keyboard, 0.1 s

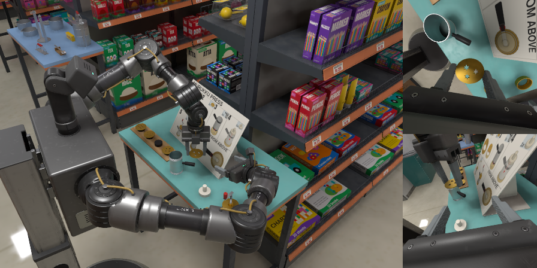R 105 936 1008, -55 34 76, 81 0 59, 88. L -19 945 1087, 0 100 0, 100 0 -1, 56. Base. Camera 1929, 0 62 79, 100 0 0

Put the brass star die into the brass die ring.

L> x11 B 18 0 -3.2
